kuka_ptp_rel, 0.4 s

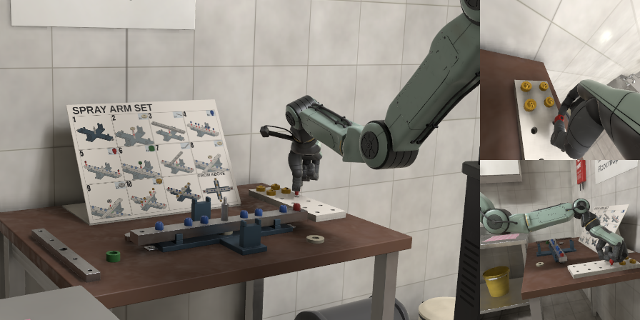R joints -16 36 64 -24 -72 43, 792 135 33, 0 1 -100, 91 -42 0, 3, tips 22 39 128, 25 70 131, 8 53 77, -13 51 69. Torso joints 679. Base. Camera -1057 664 487, 96 -19 -19, -19 -98 3

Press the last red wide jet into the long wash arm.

PTP_REL {A1 -4.28, A2 -3.94, A3 11.70, A4 0.83, A5 -6.89, A6 -3.65}
GRIP(0.0)
SET_ring({ring_x 0.0, ring_y 1.3, ring_z -1.2})
